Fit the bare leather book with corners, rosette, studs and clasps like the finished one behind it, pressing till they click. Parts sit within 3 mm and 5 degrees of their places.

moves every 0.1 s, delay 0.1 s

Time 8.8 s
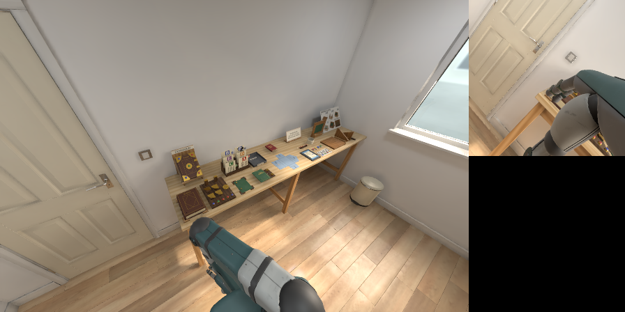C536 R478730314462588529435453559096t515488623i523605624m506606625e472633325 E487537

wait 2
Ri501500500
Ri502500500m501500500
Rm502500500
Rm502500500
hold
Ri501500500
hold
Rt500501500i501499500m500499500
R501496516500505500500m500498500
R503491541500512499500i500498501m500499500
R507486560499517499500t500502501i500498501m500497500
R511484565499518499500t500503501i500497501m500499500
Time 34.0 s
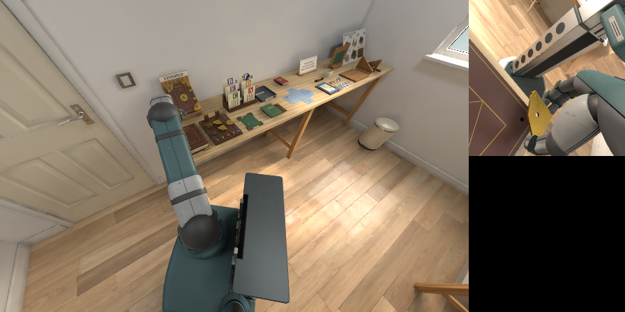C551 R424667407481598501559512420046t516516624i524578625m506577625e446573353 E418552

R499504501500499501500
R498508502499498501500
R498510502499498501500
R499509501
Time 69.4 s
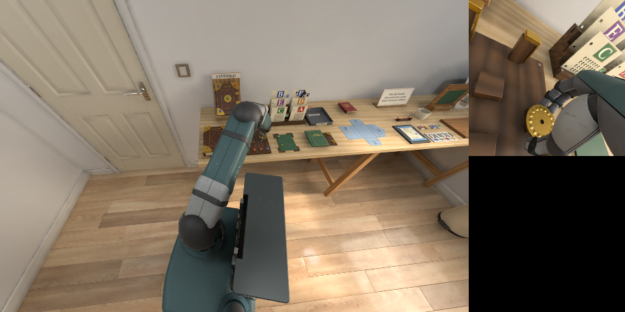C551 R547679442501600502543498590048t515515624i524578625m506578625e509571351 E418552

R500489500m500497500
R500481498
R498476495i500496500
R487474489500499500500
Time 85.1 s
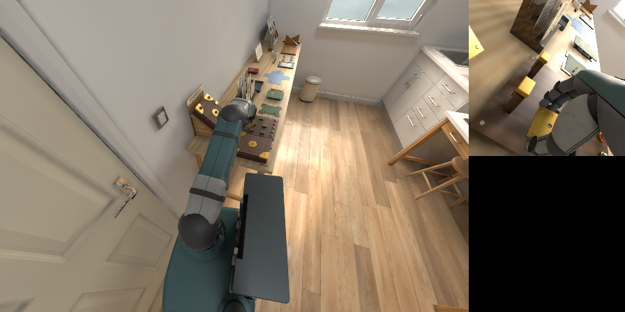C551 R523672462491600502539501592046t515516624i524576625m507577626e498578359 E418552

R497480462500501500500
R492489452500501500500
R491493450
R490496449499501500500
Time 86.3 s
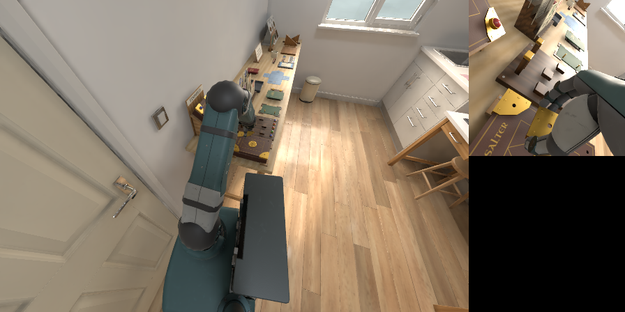C551 R519663432492600503541501591046t515516624i524576625m507577626e495550341 E418552

B485500518
R500500500 B472499534
B467499539
R501500500 B474499529
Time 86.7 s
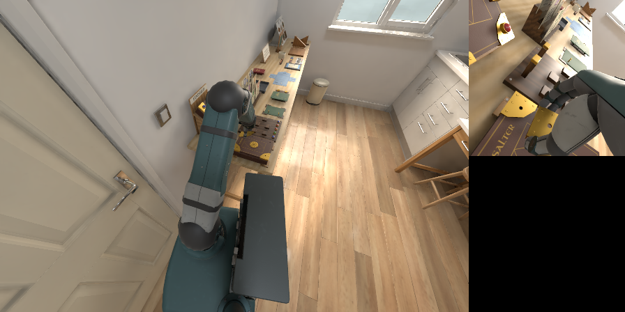C551 R519663432492600503541501591046t515516624i524576625m507577626e494550341 E418552

B488500512
R497499500500501500500 B496500504
B495500505
B488500511
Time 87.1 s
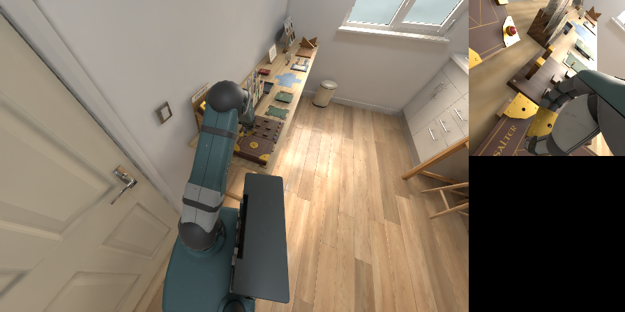C551 R519663432492600503542501591046t515516624i524576625m507577626e496550341 E418552

B482500515
R501500500 B477500518
B473500521
R500500500 B469499525
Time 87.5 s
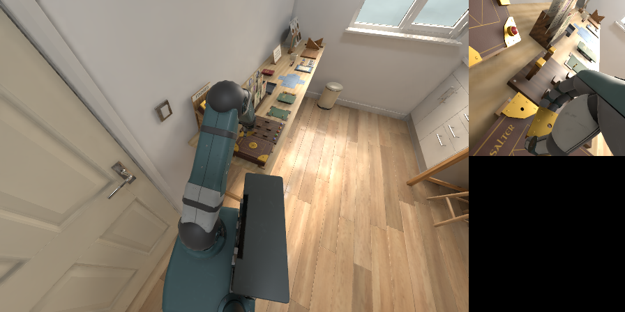C551 R519663432491600503542501591046t515516624i524576625m507577626e494550341 E418552

B464499529
B459499532
B455499535
Rt502511499m499493498 B452498539
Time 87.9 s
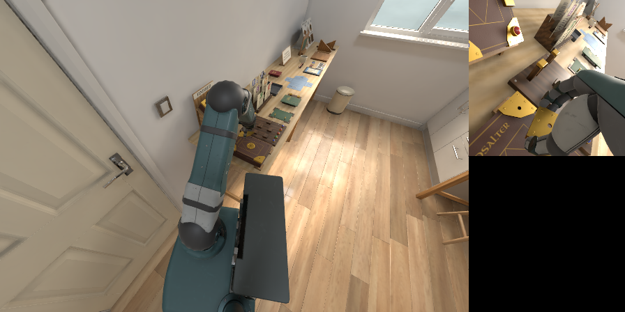C551 R519663432491600503542501591046t515516624i524576625m507577626e495550341 E418552

B448498542
R499500500 B444498544
B441497547
B438497551
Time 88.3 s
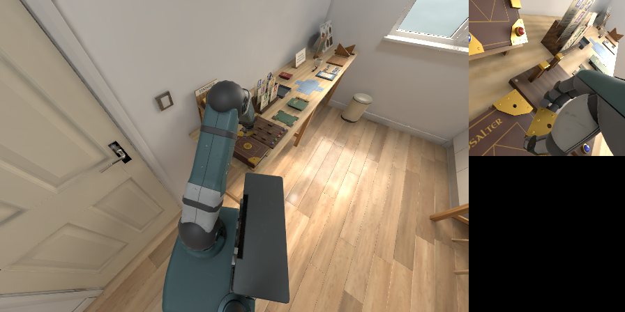C551 R519663432491600503542501591046t517515624i524576625m506577625e493550341 E418552

B435497552
Rt499512499m500494499 B432497553
B429496557
B427496559
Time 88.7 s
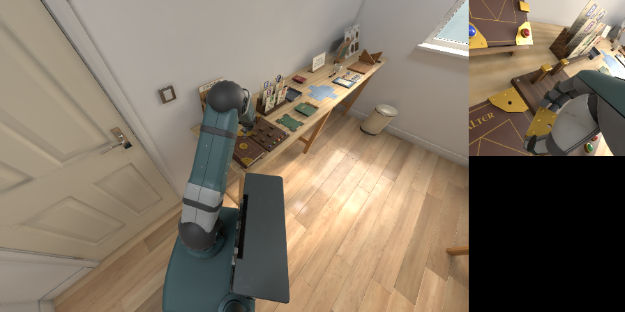C551 R519663432491600503542501591046t517515625i524576625m506577625e493550341 E418552

R499500501500499500500 B425496560
B424496560
R500500500500500500500 B423495562
R500500500 B422495563
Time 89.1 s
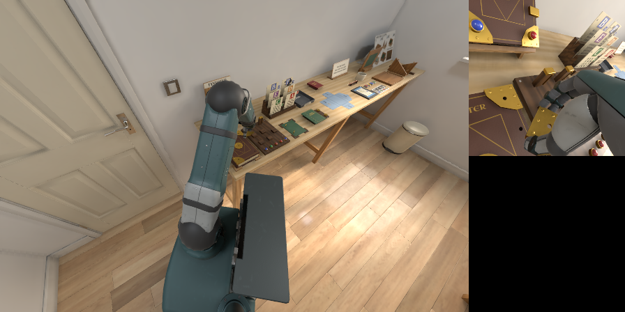C551 R519663432492600503541501591046t516516625i524576625m506577626e495550341 E418552

B422495562
B421495562
B421495563
B421495562
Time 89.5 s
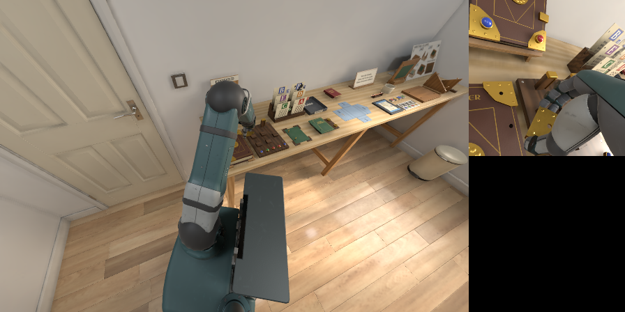C551 R519663432491600503542501591046t516516625i524576625m506577626e492550341 E418552

B421495561
B423495560
B424495560
B426495559
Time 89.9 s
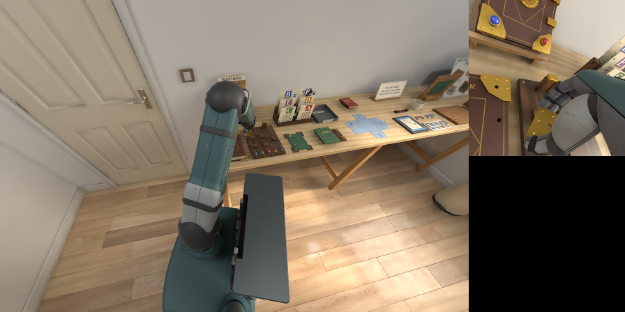C551 R519663432491600503542501591046t516516625i524576625m506577626e492550341 E418552

B428496556
B429496554
B431496553
B434496551
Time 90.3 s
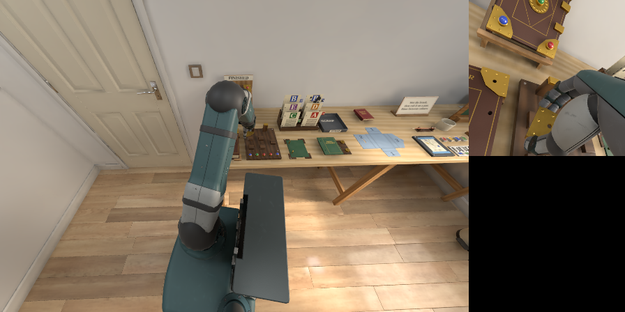C551 R519663432491600503542501591046t516516625i524576625m506577626e493550341 E418552

B438497548
B441497544
R500499500 B444497542
B448497539
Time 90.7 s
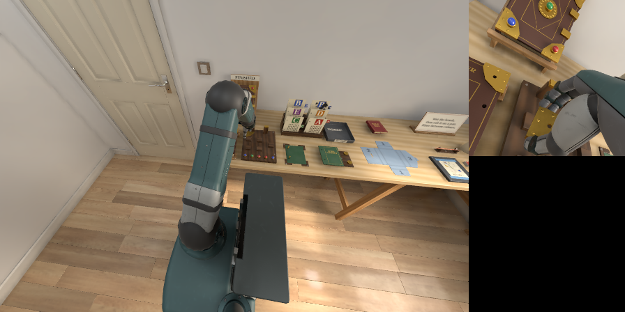C551 R519663432491600503542501591046t516516625i524576625m506577626e493550341 E418552

B452498535
B455498532
R500500500 B459499528
B463499525
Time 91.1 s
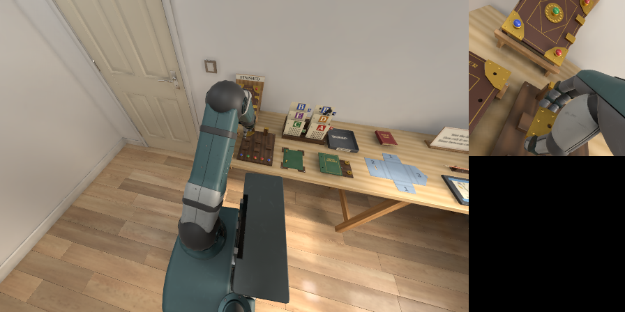C551 R519663432491600503542501591046t516516625i524576625m506577626e494550341 E418552

R500500500 B468499521
B473499519
R500500500 B478500514
B483500510
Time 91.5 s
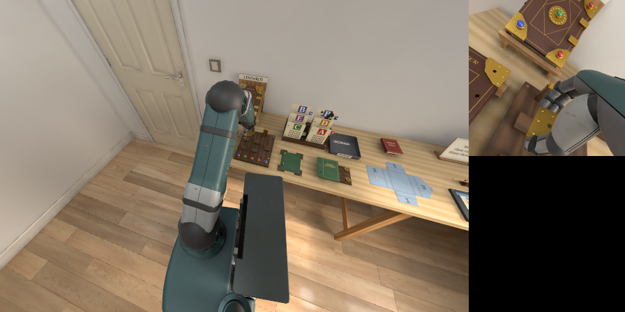C551 R519663432491600503542501591046t516516625i524576625m506577626e495550341 E418552

B487500508
Rt499511498 B492500507
hold
hold
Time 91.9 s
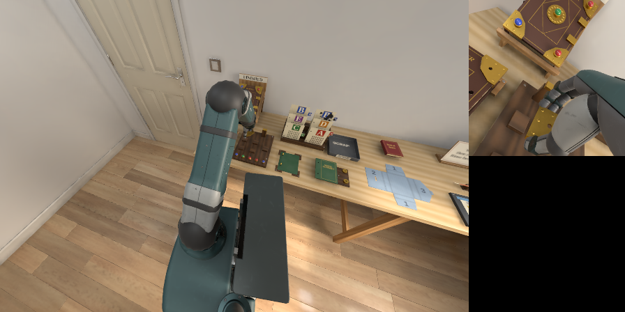C551 R519663432491600503542501591046t515516625i524576625m506577626e495550341 E418552

hold
R495492498494490496500 B500500500
R490486497488480491500
R486488496484472489500
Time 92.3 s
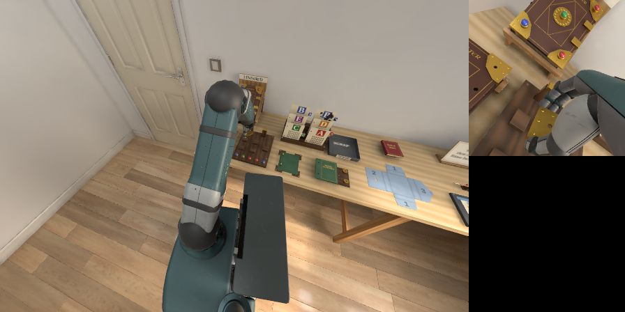C551 R518661431496600497534505594046t515515624i524576625m506577626e494550340 E418552

R484496495482468489500
R484500495482467490500
R483501494483466491500
R483501493484465492500
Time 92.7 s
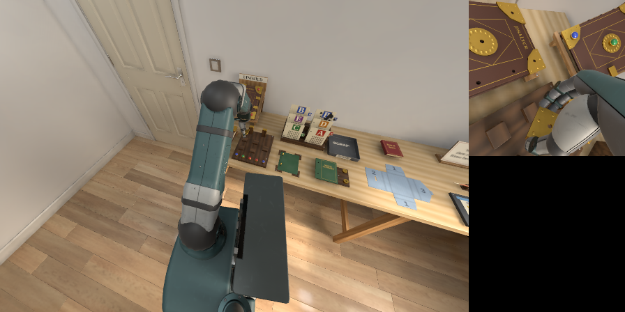C551 R513659428518595475492526596046t515515624i524576625m506577626e492551342 E418552

R483500493484464493500
R484501493484464495500
R484501493485464496500
R484501492485464497500t501512498
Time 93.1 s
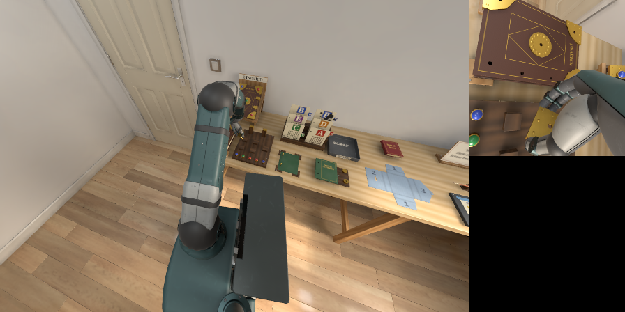C551 R508659425539587470456546577046t515515624i524576625m506577626e489554346 E418552

R485500491485464499500
R486500491486463500500
R486500491486463501500
R486500491486464503500
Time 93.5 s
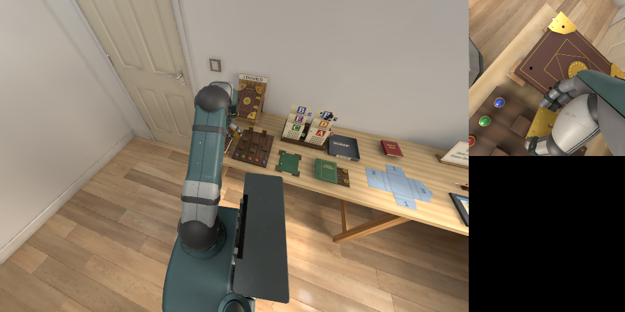C551 R501659421557580480425560528046t515516624i524576625m506577626e485558349 E418552

R486500490486464504500
R487500490486464506500
R487499490486464508500
R488499491486464509500
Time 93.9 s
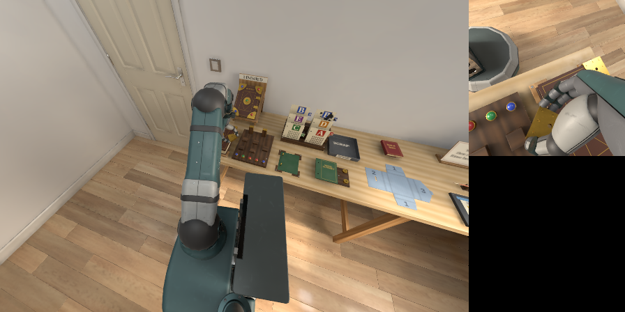C551 R496659418558581494420555475046t515516624i524576625m506577626e482561352 E418552

R488499491486465511500t502511499
R488499491486466512500
R488499491486466514500
R488502492486467515500
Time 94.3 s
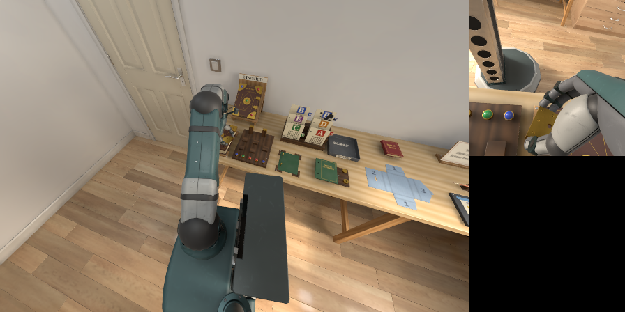C551 R490659414545589503438534429046t516515624i524576625m506577626e479565355 E418552

R490507493486471516500
R493516496491481511500
R497523498496491505500
R499517499
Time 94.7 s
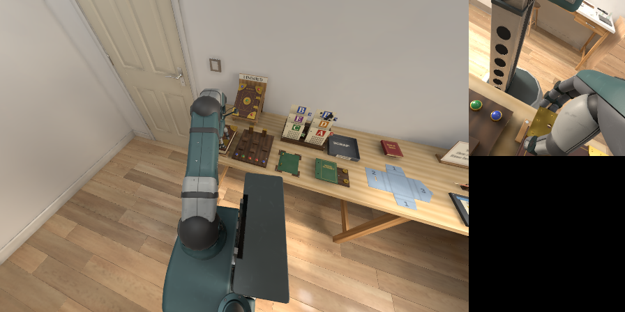C551 R486664412527596501463512408046t516515624i524576625m506577626e478571358 E418552

R500507500500500500500
hold
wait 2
Rt499512499m500494498
R500501499
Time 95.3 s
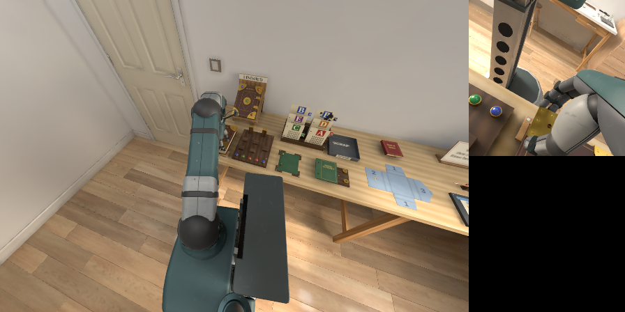C551 R486667412526596501463511408046t516515624i524576625m506577626e478573360 E418552

R500505499500499501500
R499509499
R500510499
R500508500
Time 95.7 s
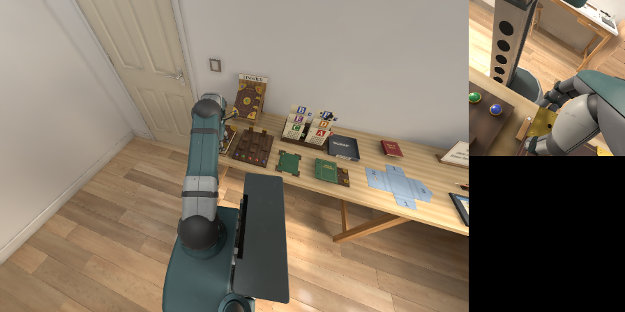C551 R486669412526597501464511407046t515515625i524576625m506577625e478574360 E418552

R500505500
R499503501
R498501503
R499500503500499500500
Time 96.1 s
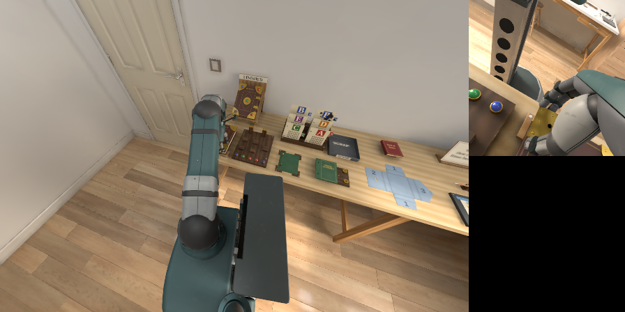C551 R486672412526597501464511407046t515515625i524576625m506577625e478576361 E418552

hold
R500500500
hold
Rt501512498
Rt501506500i500498500m500497500
R500499500t499500500i500499500m500499500
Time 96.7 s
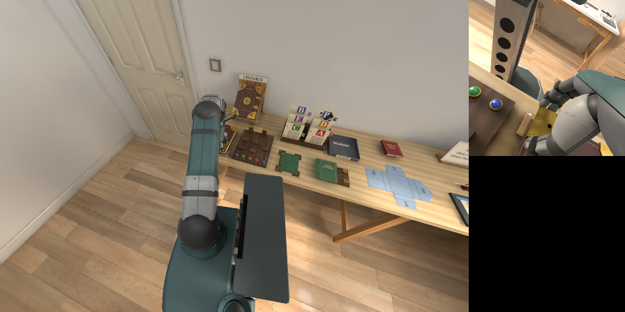C551 R485672413526597501465511407046t515515625i524576625m506577625e478577361 E418552

Rt500498500i500502500m500502500
R500499500t500496500i500504500m500504500
R500499500t500495500i500506500m500506500
Rt500497500i500505500m500504500
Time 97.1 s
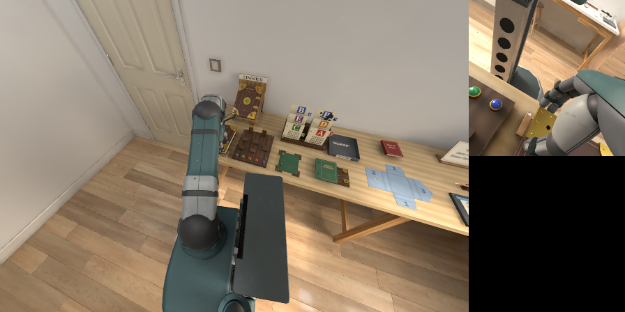C551 R485671413526597501465511407049t515514625i524578626m506579626e478576361 E418552

hold
R500490500
R500472500
R500467500
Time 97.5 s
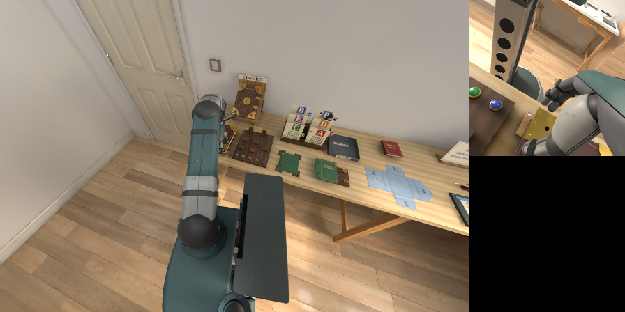C551 R485671413526597501465511407058t515510625i524583626m506583626e478576361 E418552

R500480499
hold
hold
hold
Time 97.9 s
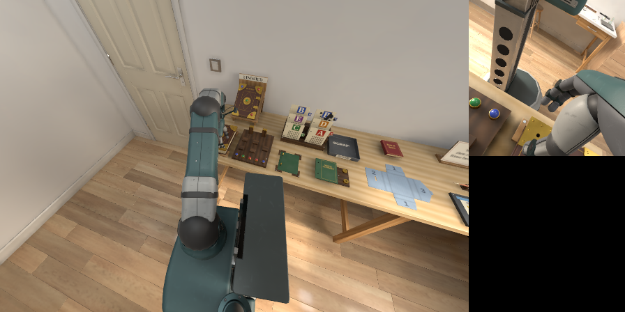C551 R485661413526597502465511407058t515510625i524583626m506583626e478571359 E418552

hold
hold
Rt500498500i499503500m500495498
Rt500491501i496511501m499481489
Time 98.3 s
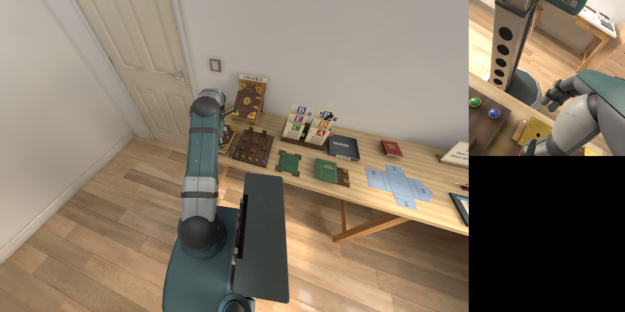C551 R485661413526597501465511407058t515510625i524583626m506583626e477571359 E418552

Rt500483500i493518500m499467472
Rt500481498i493519498m500467460
Rt501486497i495512497m502479461
hold
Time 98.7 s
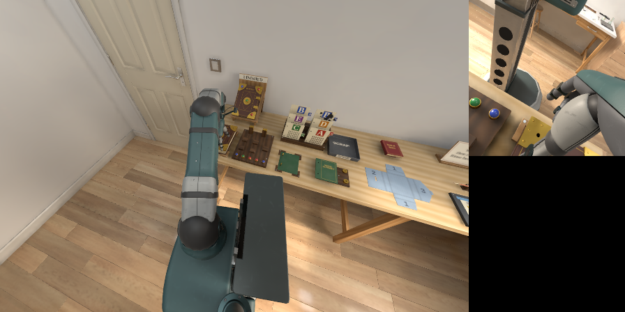C551 R485661413526597501465511407067t515493624i517603625m506547592e478571359 E418552

Rm500499490
Rm500500496
Rt500499500
hold
R505500502502506497500t500503501i500498500
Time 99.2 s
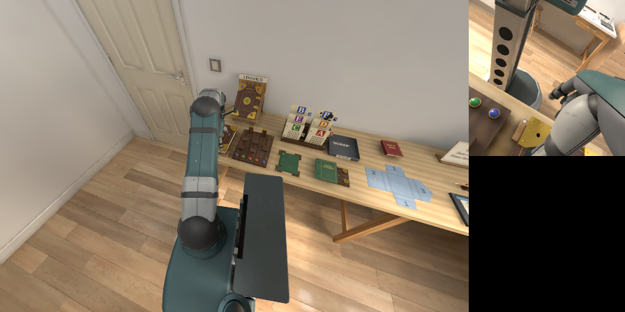C551 R485661413526597501465511407071t515488623i516604624m506544574e478571359 E418552

R514500507508518491500
R522500512512528486500t500508502i500497501
R525499514514532485500t500510502i500496501m500500499
R525499515515534486500t500506501i500499500m499500500
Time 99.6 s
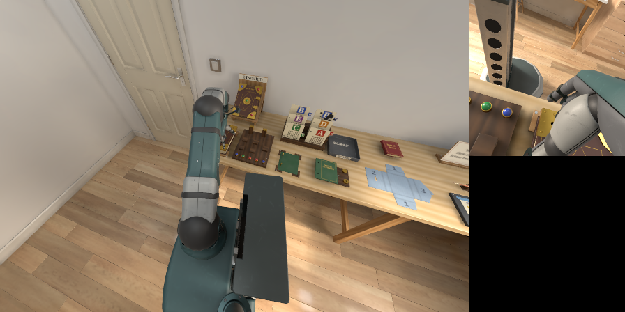C551 R492661416540592503444527422064t515493624i516599626m506544574e480570358 E418552

R525500515515535487500i499499499m500500501
R525500514514535489500t499503500i499499499m500500501
R526499515514535491500i500497499
R526499515514535492500t500503500i500496500
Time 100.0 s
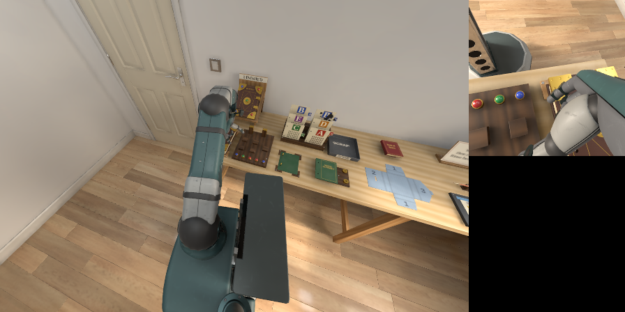C551 R503661422555583497422551465056t515498625i515596625m506544575e485568356 E418552

R527499515515536493500t500503500i500495500
R527499515515537494500t501506497i500495498
R527499515515537496500t500503499i500495496
R528499516515537497500t501505496i500494492
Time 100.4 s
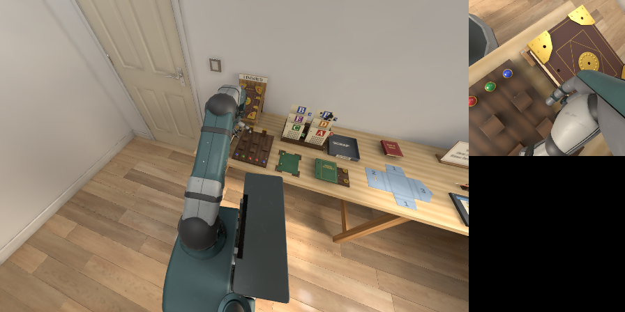C551 R513661427558580485421560512050t515502625i515591625m506544575e490567355 E418552

R528498515515536499500t500504493i500495492
R529498515516536500500t500509486i500496492
R529498514517536501500t500506489i500496492
R529498514517536502500t499504491i500496492
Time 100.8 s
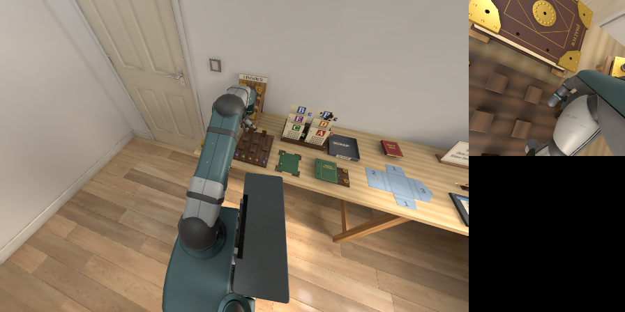C551 R526660434547584473447551567036t516512614i515583615m506544575e496566353 E418552

R529497514518535504500t500505495i500496494
R529498513518535505500i501495497
R529498512519534506500t501505498i501495499
R530498512520533507500t501505499
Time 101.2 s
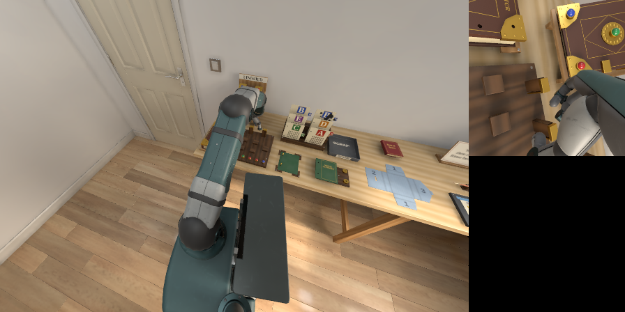C551 R537660440528593476486529595028t516517607i516577608m506544575e501565351 E418552

R529498512520532508500t501505499i501495500
R526504510518528508500i500495500
R518516506513519506500i500495500
R510520503508510503500t500501500i500496500
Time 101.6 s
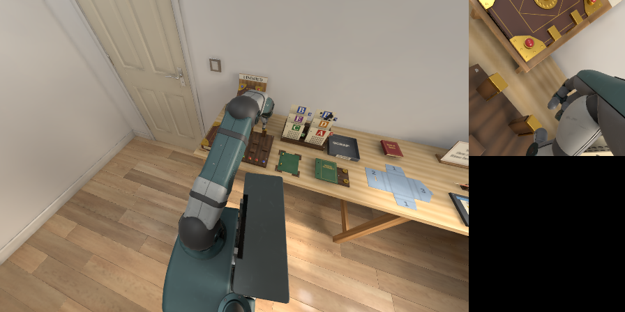C551 R547660445511599491523506597021t517522606i517572608m506544575e506565349 E418552

R503512501t500501500
R501503500t500502500i500499500
R500500499500500500500i500498499m500500499
Rt500502500i500499500
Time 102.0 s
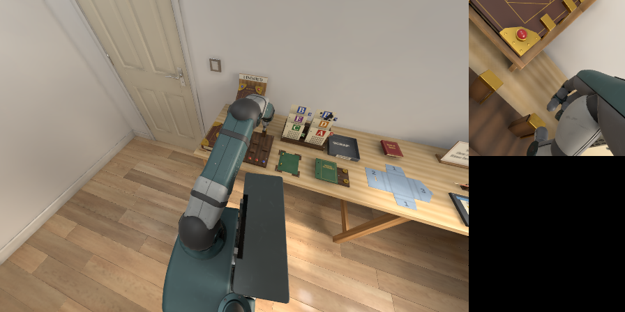C551 R549665446508600497531500595017t517524606i517568608m506544575e507567350 E418552

Ri500498500
R500503500i500501500
R501510502i500501500m500500501
R501514502
R501514502
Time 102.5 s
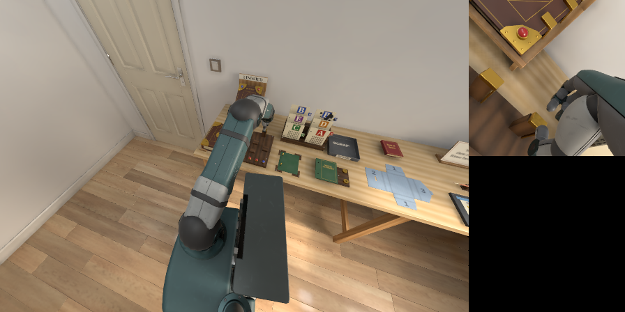C551 R549667446508600497532500595015t517526606i517568607m506543574e508568351 E418552

R500510500
R500505500
hold
R500500500
